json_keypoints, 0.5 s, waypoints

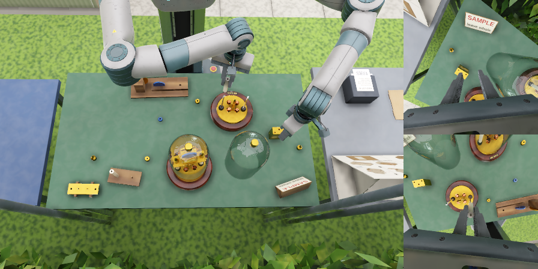R 471 111 255, 3 -2 -100, -44 -90 1, 15. L 673 309 193, 0 0 -100, 56 -83 0, 42. Base. Camera 987 -85 1189, -33 8 -94, 14 99 3
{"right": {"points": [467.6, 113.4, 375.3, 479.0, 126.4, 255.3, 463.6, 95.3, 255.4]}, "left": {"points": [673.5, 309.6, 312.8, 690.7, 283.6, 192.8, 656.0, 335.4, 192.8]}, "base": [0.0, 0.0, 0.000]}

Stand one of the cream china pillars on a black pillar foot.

{"right": {"points": [473.5, 110.6, 283.9, 477.7, 119.1, 163.9, 468.8, 101.1, 164.0]}, "left": {"points": [673.8, 309.5, 312.4, 691.0, 283.6, 192.4, 656.3, 335.4, 192.4]}, "base": [-0.1, 0.1, 0.000]}
